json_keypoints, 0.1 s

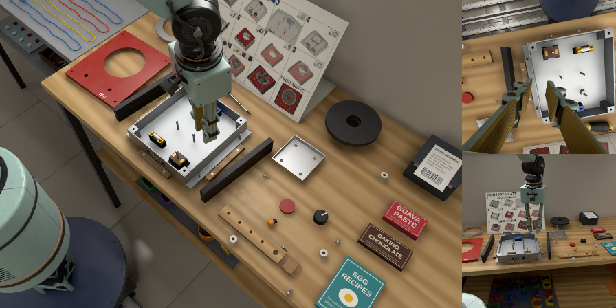R 64 -592 148, 2 0 -100, 92 39 2, 30. Base. Camera -534 -585 947, 54 -6 -84, -12 -99 0
{"arm": {"points": [61.7, -591.6, 268.2, 41.3, -601.6, 147.8, 87.3, -582.0, 148.7]}, "base": [0.0, 0.0, 0.000]}

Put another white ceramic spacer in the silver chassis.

{"arm": {"points": [-2.0, -603.4, 268.2, -24.6, -616.0, 148.4, 19.4, -592.4, 148.0]}, "base": [0.3, 0.0, 0.000]}
